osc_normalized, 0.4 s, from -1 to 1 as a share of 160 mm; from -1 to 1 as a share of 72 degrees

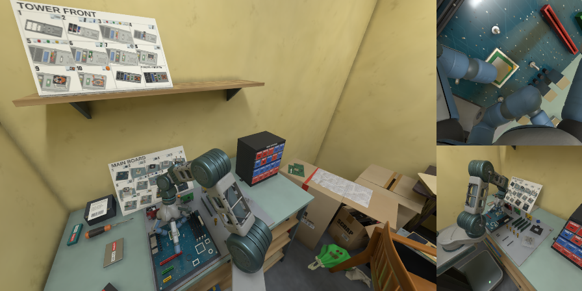R 477 110 52, -26 16 -95, 3 99 16, 37, tips 0 -31 129, 124 0 138, 0 25 142, 23 0 98. Base. Camera 19 118 739, 76 -44 -48, -50 -87 0

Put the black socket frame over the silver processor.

[0.060, -0.187, 0.347, -0.056, -0.103, 0.007, 0.48, 0.000, 0.000, 0.000, 0.000, 0.000, 0.000, 0.000, 0.020, 0.014, 0.000, 0.000, 0.000, 0.000, 0.000, 0.000]
